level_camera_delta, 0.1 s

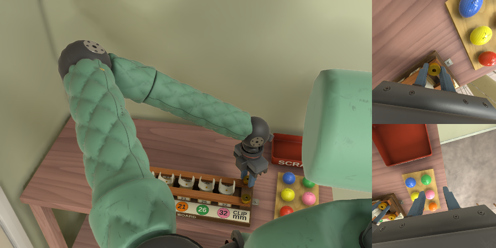R 424 879 795, -1 100 0, 98 1 -20, 44. L 185 955 787, 1 100 -1, 50 -1 -87, 28. Base. Camera 1022, -1 67 74, 100 1 0

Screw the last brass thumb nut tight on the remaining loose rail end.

R500500500 L499500501500499501491 B500500500
